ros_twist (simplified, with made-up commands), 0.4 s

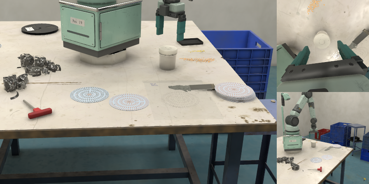R 269 80 136, 0 0 -100, 99 -14 0, 94. Camera 1159 -1198 578, -58 71 -40, 77 64 2

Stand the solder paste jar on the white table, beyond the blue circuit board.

twist: {linear: {x: -0.001, y: 0.001, z: 0.015}, angular: {x: 0.00, y: 0.00, z: 0.00}}
gripper: {position: 0.094}
